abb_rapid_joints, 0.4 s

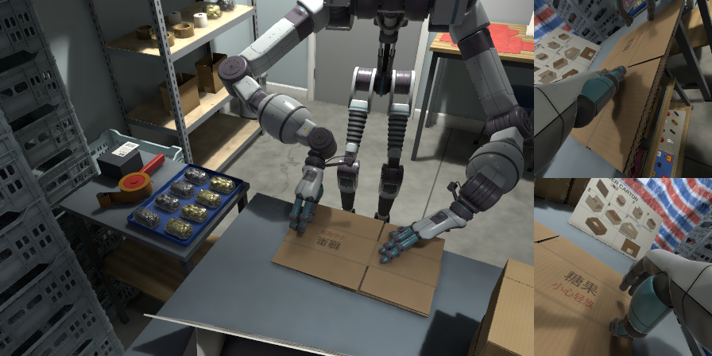R joints 83 42 -83 103 5 -70 89, 806 -155 42, 33 -6 -94, 92 -18 34, 58, tips 21 18 153, 30 96 154, 6 96 154. L joints 55 31 -29 84 64 -56 -45, 809 187 -18, 21 -6 -98, -53 84 -16, 35, tips 72 -128 92, 39 -177 120, 8 -190 126. Torso joints 451. Base. Camera 1673 34 913, -74 -26 -62, -29 96 -5
T_ROB_R: MoveAbsJ [83.2,42.3,-83.1,103.0,5.1,-70.0,88.5], vmax, fine, tool0;
T_ROB_R: g_MoveTo 57.7;
T_ROB_R: Set_thumb [21.5,18.1,153.4];
T_ROB_R: Set_index [29.7,95.9,154.3];
T_ROB_R: Set_middle [5.7,96.4,154.0];
T_ROB_L: MoveAbsJ [55.4,31.3,-29.0,83.8,63.8,-56.5,-44.8], vmax, fine, tool0;
T_ROB_L: g_MoveTo 35.0;
T_ROB_L: Set_thumb [72.0,-128.0,91.7];
T_ROB_L: Set_index [38.9,-177.2,119.6];
T_ROB_L: Set_middle [7.6,-189.6,125.7];
Set_torso [450.7];
Set_base [0.0,0.0,0.0];

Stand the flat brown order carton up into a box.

T_ROB_R: MoveAbsJ [84.7,43.1,-83.2,105.1,6.1,-70.8,87.4], vmax, fine, tool0;
T_ROB_R: g_MoveTo 65.4;
T_ROB_R: Set_thumb [21.1,11.4,153.9];
T_ROB_L: MoveAbsJ [58.1,29.7,-30.6,84.9,59.9,-59.0,-39.6], vmax, fine, tool0;
T_ROB_L: g_MoveTo 33.0;
T_ROB_L: Set_thumb [71.9,-128.0,91.7];
T_ROB_L: Set_index [37.6,-176.0,120.1];
T_ROB_L: Set_middle [6.2,-188.6,126.2];
Set_torso [449.4];
Set_base [0.1,-0.1,0.0];
